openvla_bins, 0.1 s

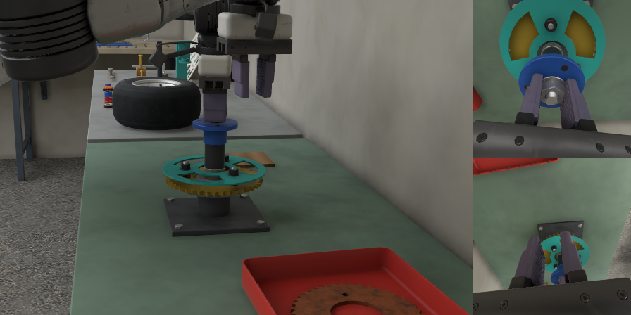R 23 -100 914, -2 96 26, -95 5 -29, 23. L -38 -78 1118, -2 96 27, 2 -27 96, 25. Base. Camera 418, 3 -96 -27

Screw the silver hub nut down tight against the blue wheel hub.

128 128 128 128 128 128 61 128 128 128 127 150 134 98 128 128 128
